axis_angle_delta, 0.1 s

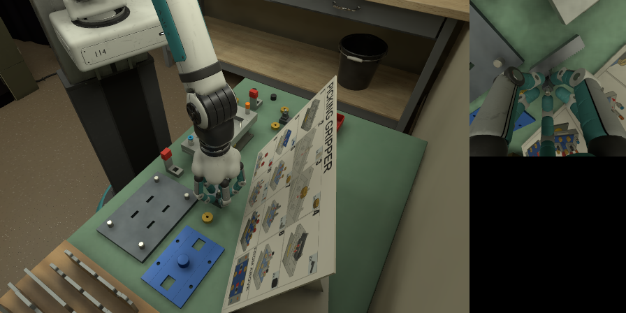R 548 30 40, 0 0 -100, 93 37 0, 25, tips 0 -20 146, 20 -6 147, 12 17 146, -12 16 147, -20 -6 146. Base. Camera 938 -186 636, -57 38 -73, 57 82 -2

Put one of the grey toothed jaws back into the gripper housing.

position: 0.0 0.0 -0.3; rotation: 0.05 -0.99 -0.14 0.1; gripper: 1.6; thumb: 0.0 0.5 0.0; index: -0.5 0.2 0.0; middle: -0.2 -0.4 0.0; ring: 0.3 -0.4 0.0; little: 0.4 0.1 0.0
